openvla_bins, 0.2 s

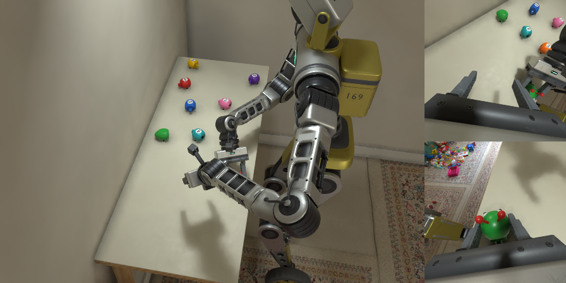R 82 145 1420, 15 99 5, -97 16 -15, 55. L -46 112 1298, -26 13 96, 91 -30 29, 78. Base. Camera 1898, 0 -69 -73

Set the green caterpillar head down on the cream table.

128 128 128 128 128 128 168 134 128 130 129 129 129 192 128 128 128
